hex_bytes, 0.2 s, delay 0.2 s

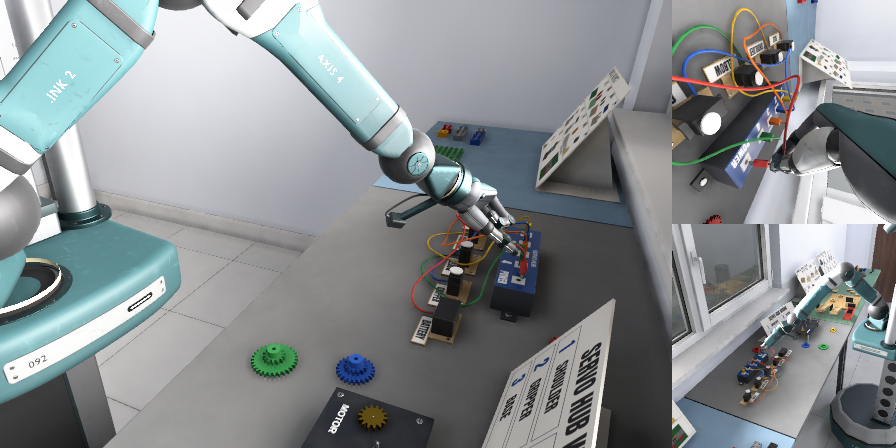R 274 352 656, 63 70 -35, 49 -1 87, 0, tips 13 41 126, 17 49 125, 6 45 62. Base. Camera 452, 0 44 90, 100 -1 0

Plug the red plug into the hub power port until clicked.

8108037FC800800800FFF800800800800800800800800800800800800
